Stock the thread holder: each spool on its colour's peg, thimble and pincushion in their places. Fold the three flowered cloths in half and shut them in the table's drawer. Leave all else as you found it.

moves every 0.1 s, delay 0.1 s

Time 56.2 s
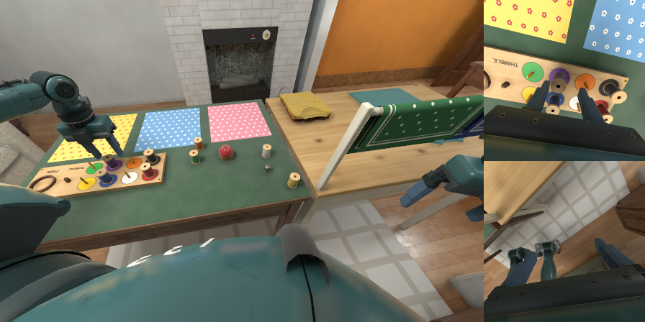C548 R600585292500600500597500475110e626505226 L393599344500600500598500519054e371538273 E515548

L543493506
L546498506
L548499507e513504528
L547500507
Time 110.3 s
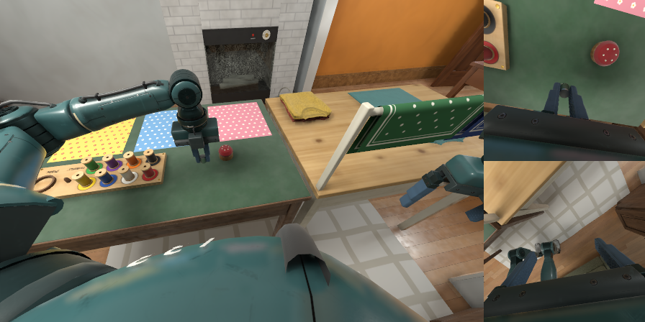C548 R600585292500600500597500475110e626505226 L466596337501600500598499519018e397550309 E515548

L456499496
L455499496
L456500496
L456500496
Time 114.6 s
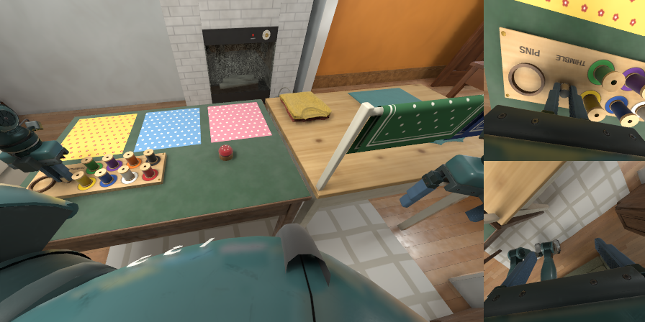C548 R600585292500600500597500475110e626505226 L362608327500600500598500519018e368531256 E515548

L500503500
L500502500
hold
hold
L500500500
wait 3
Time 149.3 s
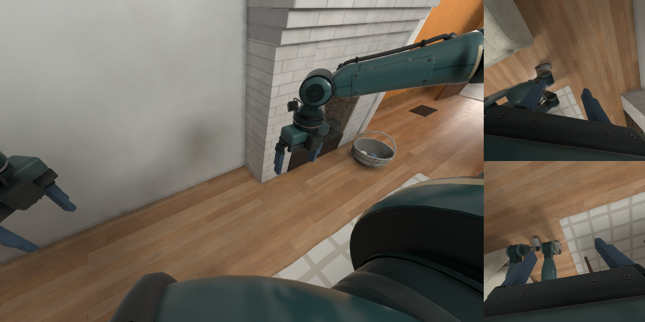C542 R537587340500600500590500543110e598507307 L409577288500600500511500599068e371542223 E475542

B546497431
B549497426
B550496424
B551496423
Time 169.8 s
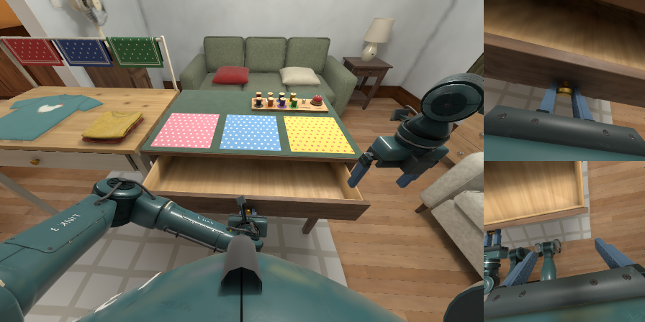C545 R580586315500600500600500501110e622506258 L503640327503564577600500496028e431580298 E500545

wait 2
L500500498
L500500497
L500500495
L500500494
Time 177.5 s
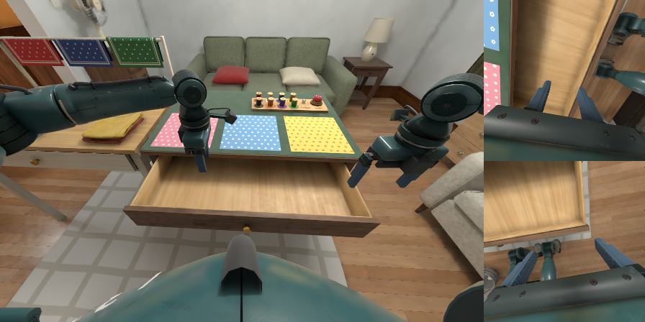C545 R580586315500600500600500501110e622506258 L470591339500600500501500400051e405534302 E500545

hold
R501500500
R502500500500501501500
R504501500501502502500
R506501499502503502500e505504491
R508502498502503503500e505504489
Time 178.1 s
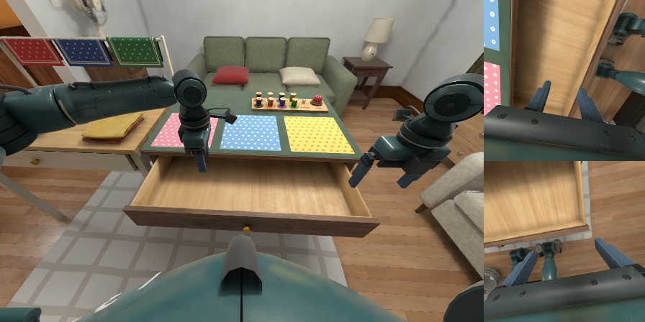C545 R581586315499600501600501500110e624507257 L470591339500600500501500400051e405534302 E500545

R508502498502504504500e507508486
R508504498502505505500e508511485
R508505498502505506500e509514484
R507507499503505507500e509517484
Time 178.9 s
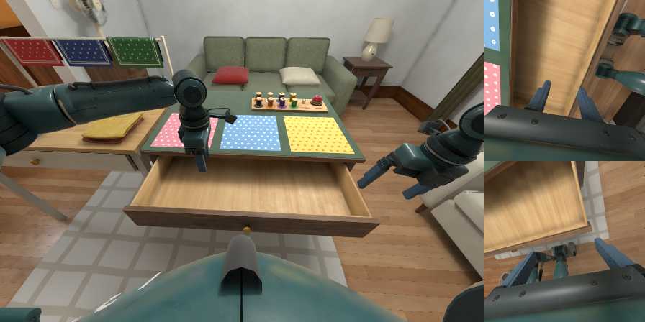C545 R586591313481598509597520487110e631520244 L470591339500600500501500400051e405534302 E500545

R484514503504501512500e506536492
R477514504504499513500e504536497
R469513506504497514500
R461512508504495514500e499540509
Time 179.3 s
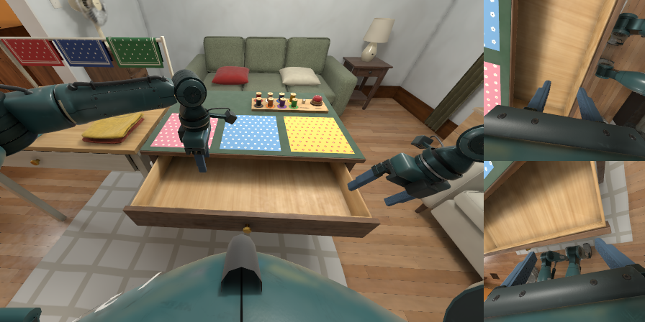C545 R579598314462591515591539488110e633535240 L470591339500600500501500400051e405535302 E500545

R455509508504493513500e497537514
R449505509505491513500e494534520
R447503508506488511500e491532525
R449501507507485508500e488528530
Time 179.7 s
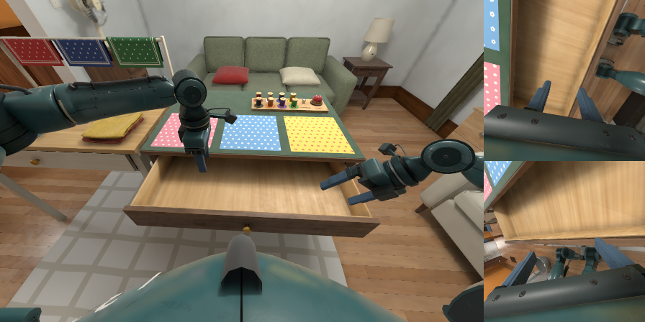C545 R559601318443581515582558501110e632551246 L470591339500600500501500400051e405534302 E500545

R456500508508481503500e486521534
R464501510509477499500e483515539
R472501511511475495500e482509539
R477501511512473492500e480503540
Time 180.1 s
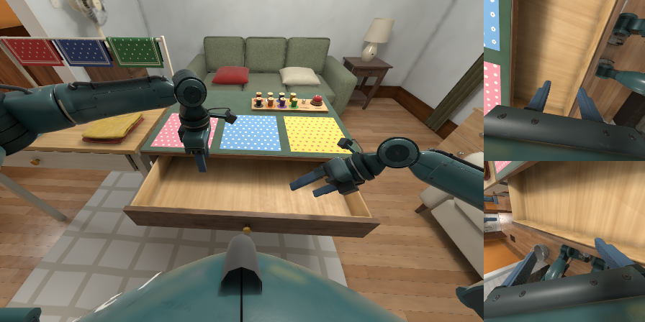C545 R539602321435576506573561530110e625562262 L470591339500600500501500400051e405534302 E500545

R480500511512472490500e479497540
R482498511511472489500e477492540
R485497512511474488500e477488537
R487495512511475487500e477485534
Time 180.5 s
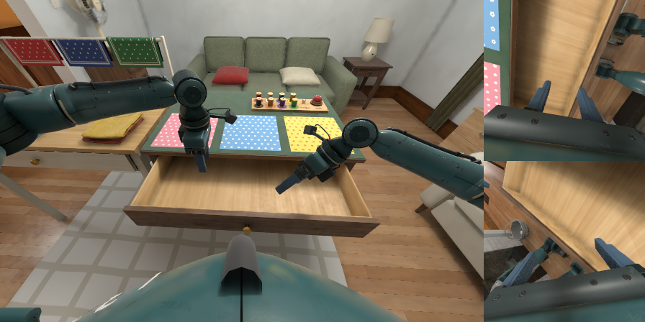C545 R529602326446584495559542569110e616561279 L470591339500600500501500400051e405534302 E500545

R490494511510476487500e476481532
R494493511508477487500e479477527
R497491512508479486500e480477523
R498490512508482487500e480477520
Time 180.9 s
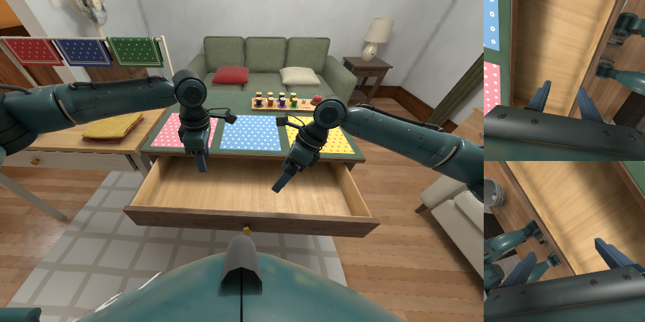C545 R525599331466594491534521592110e606553293 L470591339500600500501500400051e405534302 E500545

R499490511507484487500e481478517
R501491510505486488500e484480513
R502491509504488490500e485481511
R502491508504490491500e488484508
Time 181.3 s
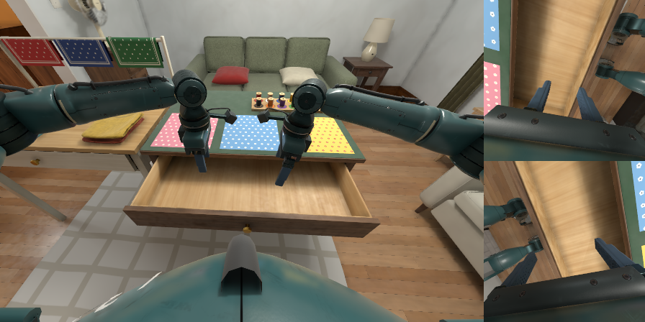C545 R524595336487599496512506599110e597543300 L470591339500600500501500400051e405534302 E500545

R502492506503493493500e490490506
R501494505502495495500e493492504
R501497503501497497500e496494502
hold
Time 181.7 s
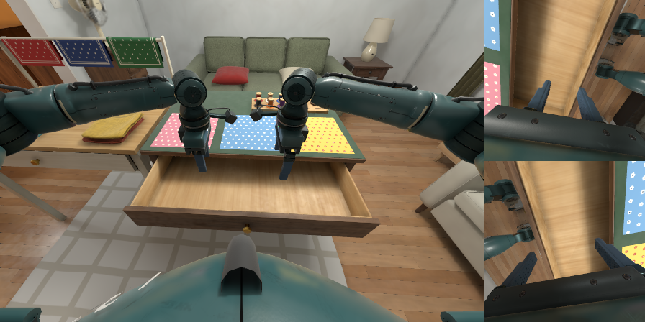C545 R525592339499600499500501600110e593538303 L470592339500600500501500400051e405535302 E500545

hold
hold
hold
E500502
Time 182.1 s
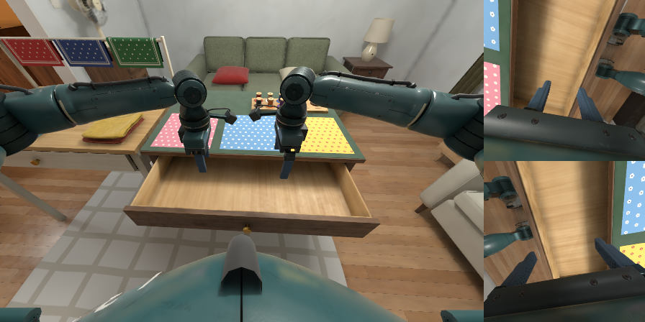C545 R525592339500600500499500600110e592537303 L470592339500600500501500400051e405535302 E500545

E500513
E500527
E500531
hold
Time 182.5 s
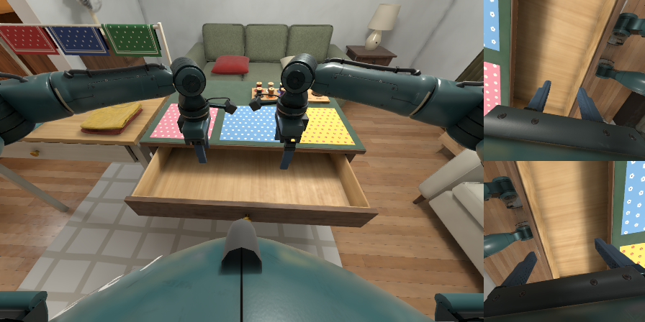C549 R525590340500600500499500600110e592536304 L470590339500600500501500400051e405533302 E500549

hold
hold
hold
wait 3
B502500500
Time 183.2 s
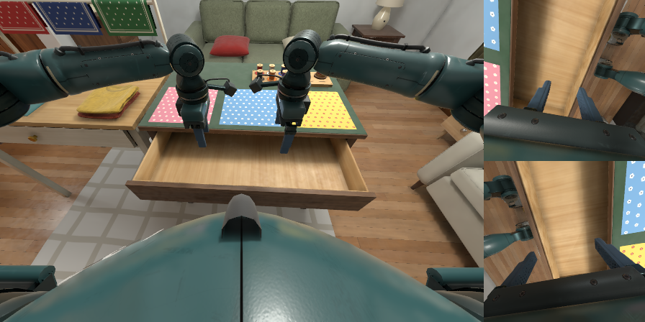C552 R525589341500600500499500600110e592535305 L470589340500600500502500400051e405532303 E500552

B512500498
B527500495
B542499492
B552499490
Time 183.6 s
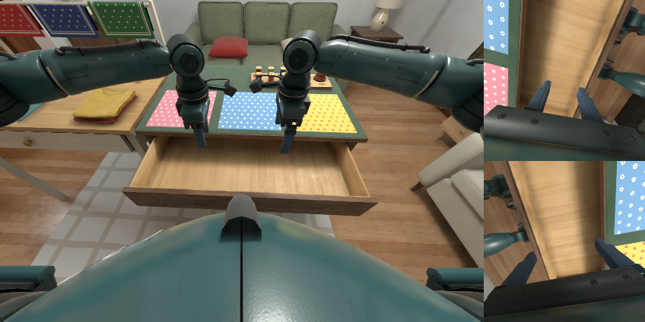C552 R525589341500600500499500600110e592535304 L470589340500600500502500400051e405532301 E500552

B555499489
B553499490
B546500491
B535500493
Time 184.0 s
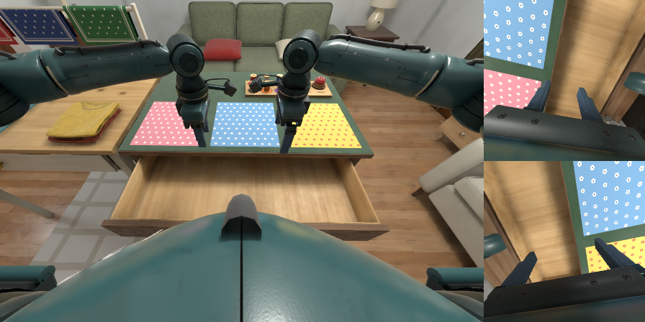C552 R525589341500600500499500600110e592535303 L470589340500600500502500400051e405532300 E500552

B520500496
hold
hold
hold
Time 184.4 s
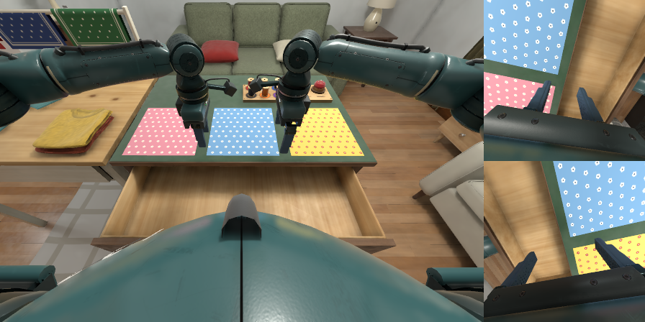C552 R525589341500600499499501600110e592535305 L470589340500600499502499400051e405532303 E500552

hold
hold
hold
R500501503500500500487 L500501503
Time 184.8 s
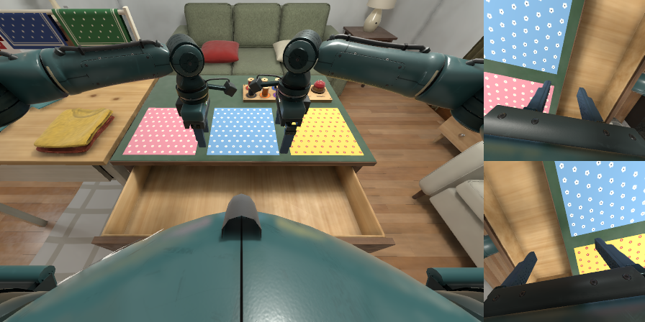C552 R525589341500600500499500600110e592535305 L470589340500600500502500400051e405532303 E500552

R499503508500500500473 L501503508
R498506514 L502506514
R499508519500500500473 L503508520
R498509525 L504509526
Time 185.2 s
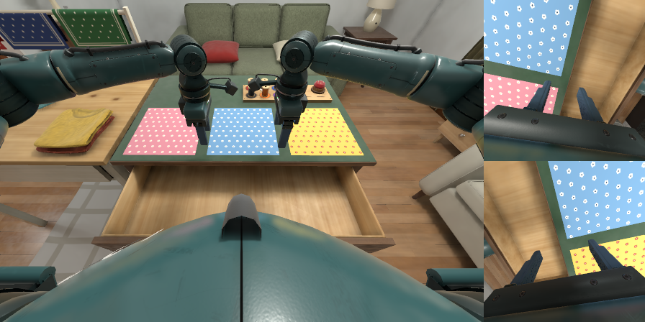C552 R524591345500600499499501600083e590535306 L470591345500600499502499400051e407533304 E500552

R498510529501500500478 L504510529
R497511529 L504511530
R497511529500500500489 L504511531
R498511529 L504511530
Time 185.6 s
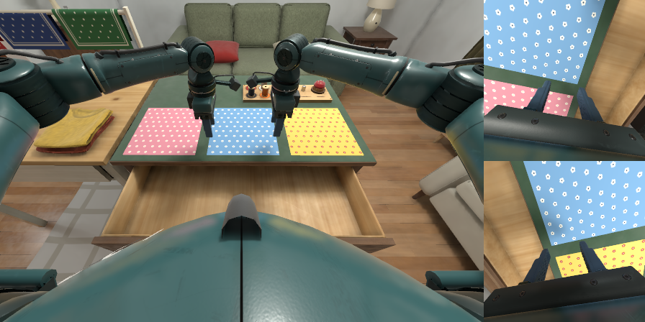C552 R523595357500600499499501600052e583538309 L472595357500600499502499400051e415536308 E500552

R498512528501500500500 L504511530
R498512526 L504512527
R499513523 L503513524
R499514519 L502514520
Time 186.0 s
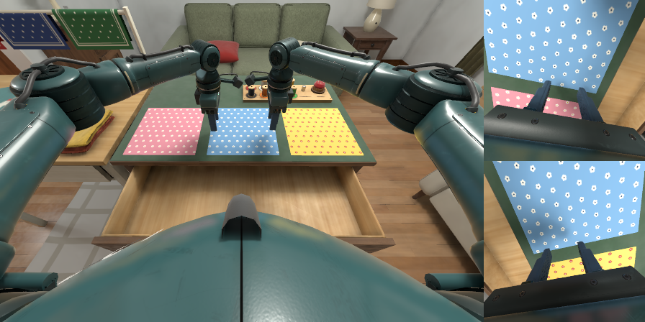C552 R522601369500600499499501600050e573541312 L473601370500600499502499400051e426540311 E500552

R499514516 L501514517501501500500
R500513513 L500514514
R500512510 L500512511501500500500
R500508508501501500500 L501508507
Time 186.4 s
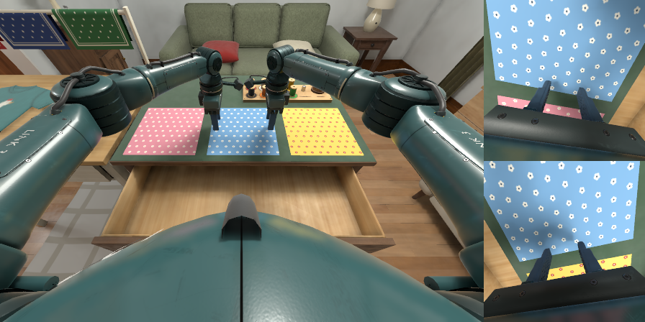C552 R522606375500600499498501600050e565544313 L473606376500600499501499400051e436543312 E500552

R500505505 L500504505
L500502503
hold
hold
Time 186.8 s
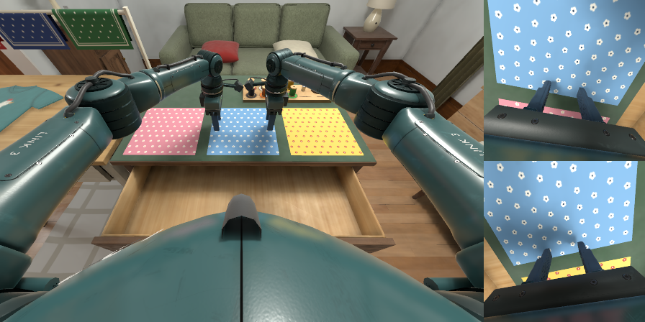C552 R522609377500600500499500600050e561545313 L473609379500600499501499400051e440545312 E500552

hold
R500503501 L500502500
R499508502 L500507500
R499511502 L501510500
R499512502 L501511500
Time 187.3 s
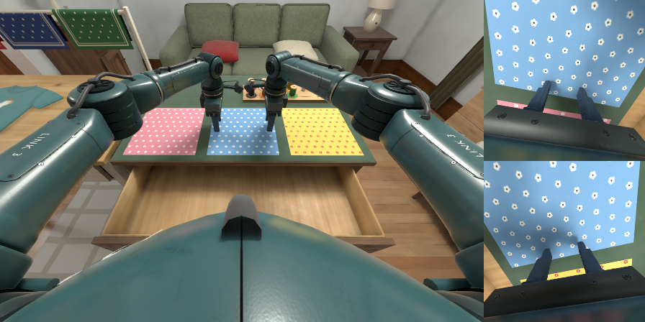C552 R522611378500600500499500600050e560546313 L473611379500600500501500400051e441546312 E500552

R499510502 L501508500
R500506501 L500505500
R501504500 L500504500
R500504500 L500505500
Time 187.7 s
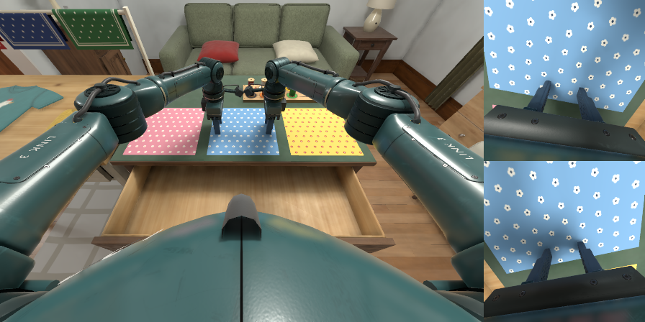C552 R521615378500600500499500600050e558548313 L474614379500600500501500400051e442548312 E500552

R500504501
R500505501 L500504500
hold
hold
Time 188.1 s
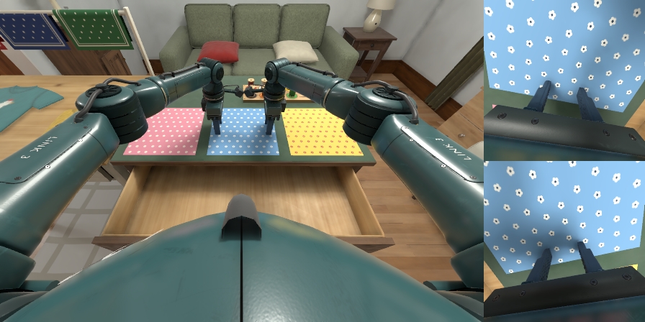C552 R521615378500600500499500600050e558549313 L474614379500600500501500400051e442548312 E500552

hold
R500504501 L500505500
hold
L500504500
hold
hold
R500504501500500500496 L500504500500500500496
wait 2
R500503500
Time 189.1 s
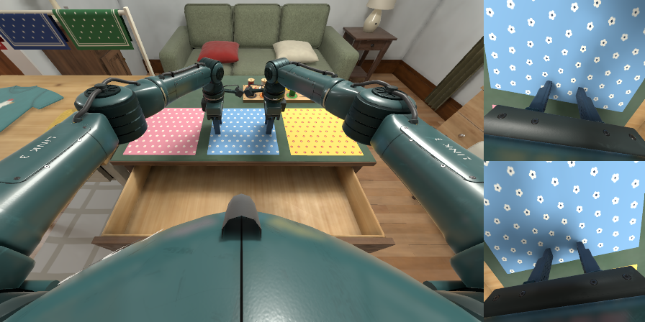C552 R521615379500600500499500600046e557549313 L474614379500600500501500400047e442548312 E500552

R500504500500500500496 L500505500500500500496
hold
L499504501
hold
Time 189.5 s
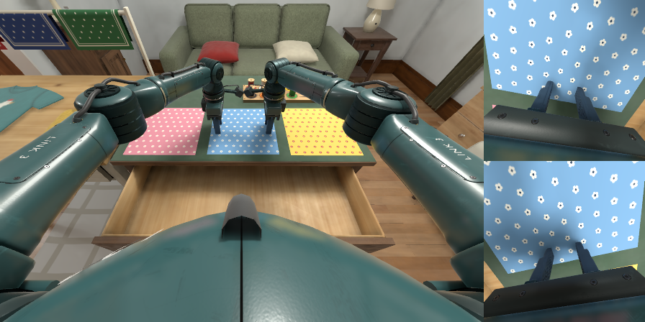C552 R521615378500600500499500600043e557549313 L474614379501600500501500400043e442548312 E500552

R500504501500500500496 L499504500500500500496
hold
L500505501
R500504500
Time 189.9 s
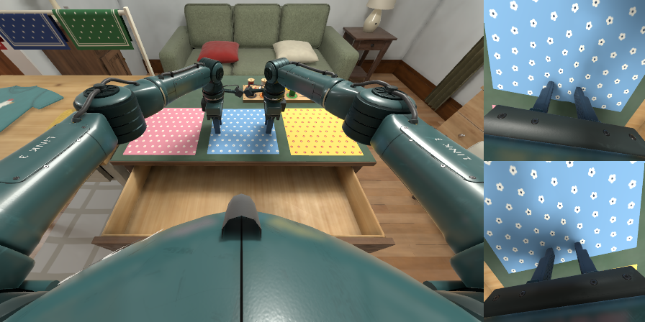C552 R521615379500600500499500600039e557549313 L474614379501600500501500400039e442548312 E500552

R500504500500500500496 L499504500500500501496
hold
hold
hold
R500504501500500500496 L499505501500500500496
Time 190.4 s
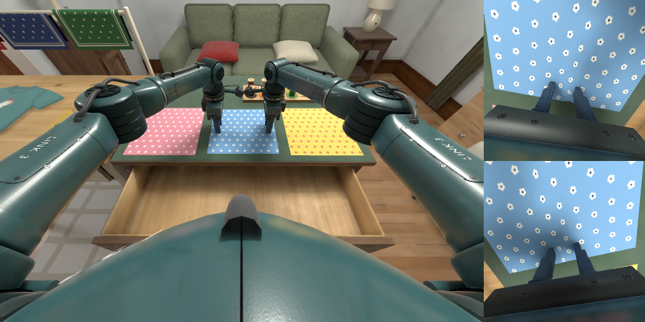C552 R521615378500600500499500600036e557549313 L474614379500600500501500400036e442548312 E500552

hold
hold
hold
R500504500500500501496 L499504501500500500496
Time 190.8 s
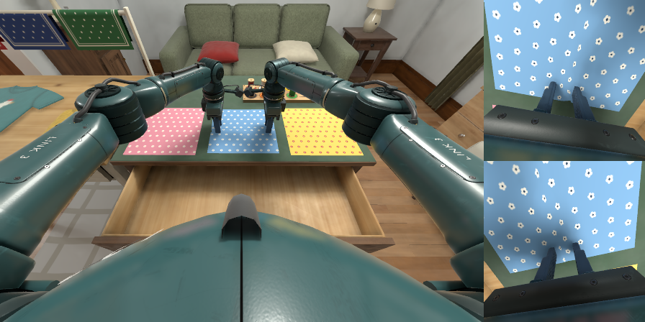C552 R521615379500600500499500600032e557549314 L474614379500600500501500400032e442548312 E500552

hold
R500505501500500500500
hold
R500504500500500500496 L500505500500500501496
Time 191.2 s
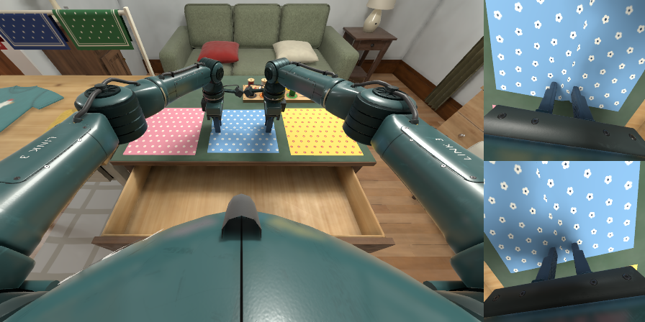C552 R521615378500600500499500600028e557549313 L474614379501600500501500400028e442548312 E500552

hold
hold
hold
R500505501500500500496 L499504501500500500496
hold
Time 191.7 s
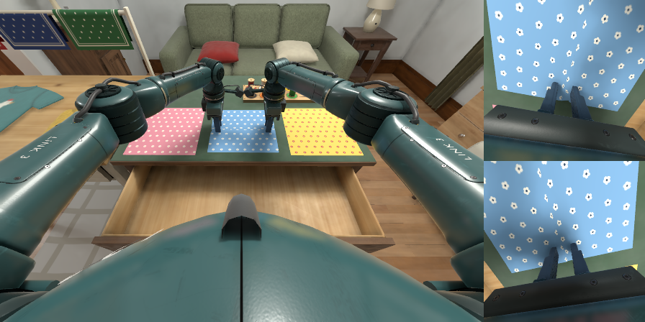C552 R521615378500600500499500600025e558549313 L474614379500600500501500400025e442548312 E500552

hold
R500504501 L500505500
R500504501500500500496 L500505500500499500496
hold
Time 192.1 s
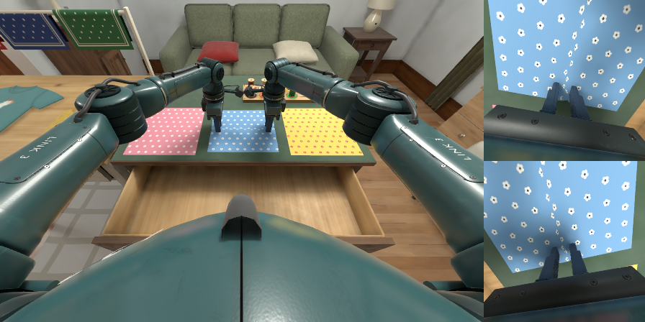C552 R521615379500600500499500600018e557549313 L474614379500600500501500400018e442548312 E500552

L499505501
hold
R500504500500500500496 L499504501500500500496
hold
hold
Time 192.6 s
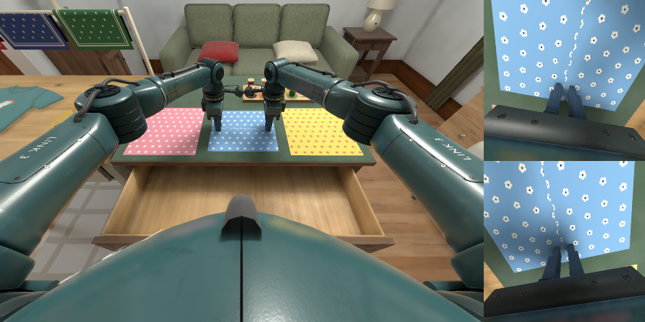C552 R521615378500600500499500600014e557549313 L474614379501600500501500400014e442548312 E500552

L499505500
R501505501500500500496 L499505500500500501496
hold
R500504500
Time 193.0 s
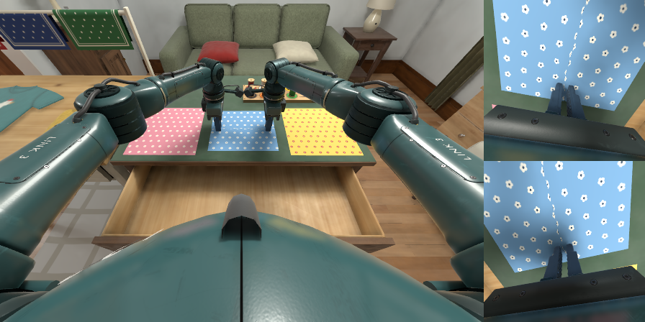C552 R521615379500600500499500600010e558549314 L474614379500600500501500400011e442548312 E500552

L499504501
R500504501500500500497 L499505501500500500497
R500504501500500500506
L499504500500500500503
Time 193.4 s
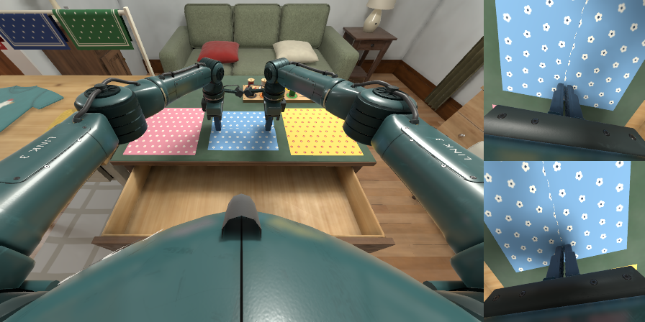C552 R521615379500600500499500600005e558549313 L474614379500600500501500400006e442548312 E500552

hold
R500504500500500501497 L499505501499500500497
hold
hold
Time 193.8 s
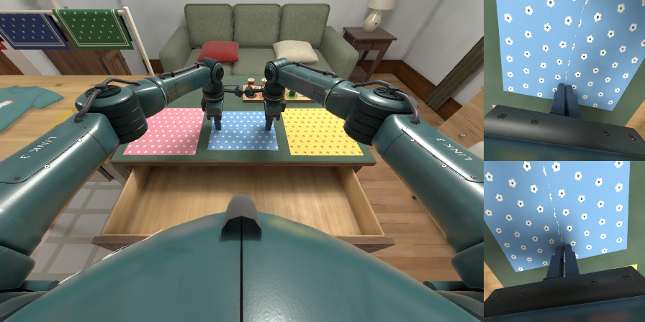C552 R521615378500600500499500600005e558549313 L474614379501600500501500400003e442548312 E500552

R501504501500500500506 L499504500500500501507
hold
R500505500 L500505500
R500504500499500500495 L499505499500500500495
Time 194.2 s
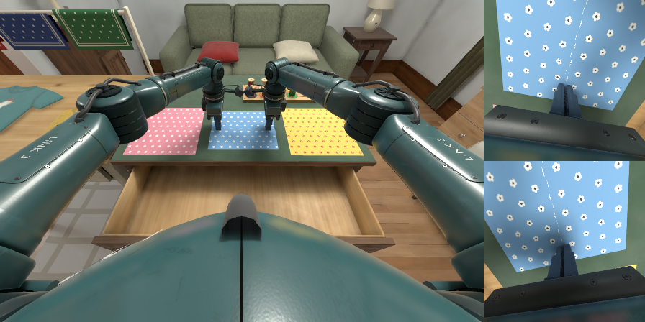C552 R521615379500600500499500600003e558549313 L474614379500600500501500400004e442548312 E500552

hold
R500505500
hold
hold
R500504500
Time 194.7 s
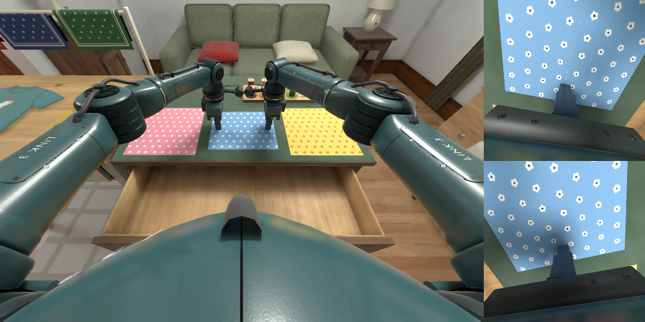C552 R521615379500600500499500600000e557549313 L474614379500600500501500400000e441548312 E500552

hold
R500504500500500500500
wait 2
R500503500 L500503500
R500502500 L500502500
R500499500 L500500500
R500496500 L499497500
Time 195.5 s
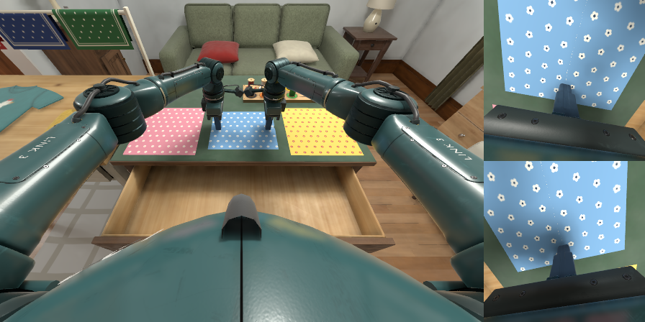C552 R521615378500600500499500600000e558549313 L474614379500600500501500400000e442548312 E500552

R500493500 L499493500
R500491500 L500490500
R501491500 L500491500
R500491500 L500491501
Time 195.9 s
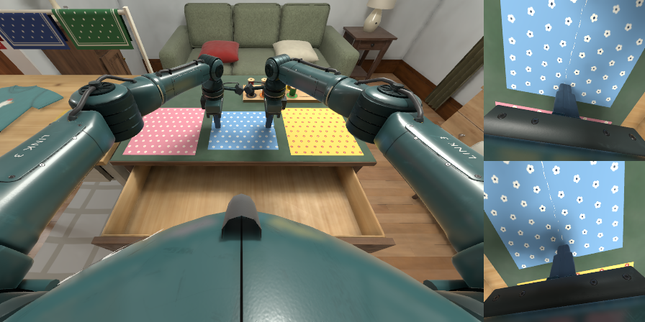C552 R521612378500600500499500600000e559547313 L474611378500600500501500400000e440546312 E500552

R500492500 L500492500
R500493499 L500494500
R500496500 L500496500
R499498500 L500497500
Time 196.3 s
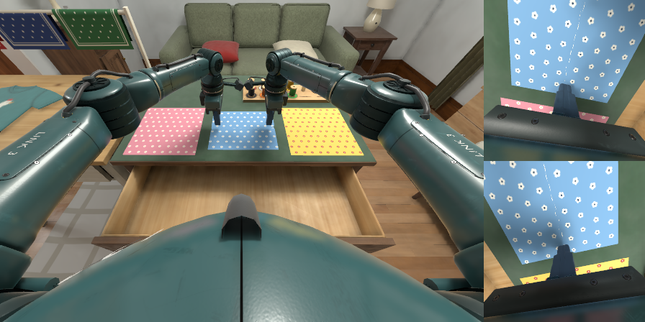C552 R522609378500600500499500600000e560546313 L474608379500600500501500400000e440545312 E500552

R499499500
hold
hold
R500501500500500500516 L500501500500500500516
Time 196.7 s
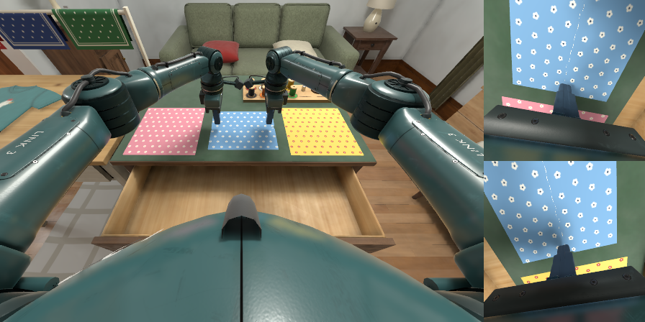C552 R521608378500600500499500600000e560545313 L474607379500600500501500400000e440544312 E500552

R500503500500500500532 L500502500500500500532
R500505500 L500504500
R500506500500500500528 L501506500500500500523
R500507500 L501508500
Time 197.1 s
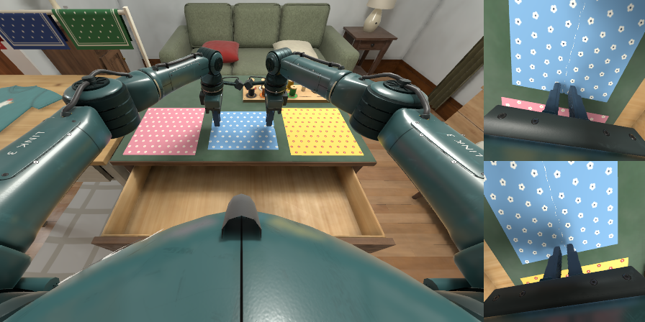C552 R521609378500600500499500600016e560546313 L474608379500600500501500400021e440545312 E500552

R500508500 L500509500
R500508500 L500508500
R500507500 L500506500
R500505500 L500504500
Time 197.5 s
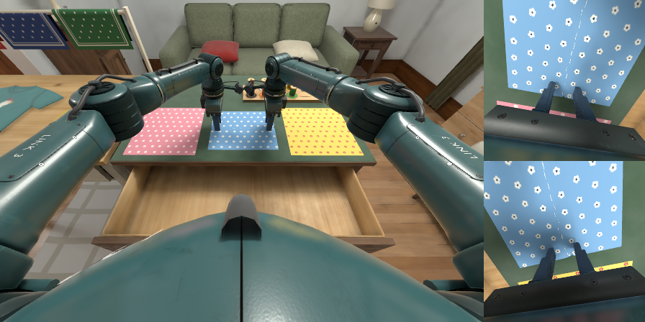C552 R521612378500600500499500600035e559548313 L474611379500600500501500400035e441547312 E500552

R500503500 L500503500
hold
hold
hold
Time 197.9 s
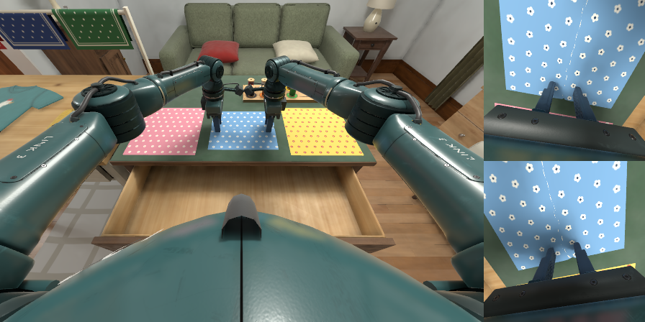C552 R521614378500600500499500600035e559548313 L474612379500600500501500400035e441547312 E500552

L500501500
R500502500 L500502500
R500503500 L500503500
R500503500 L500503500
R500503500 L500503500
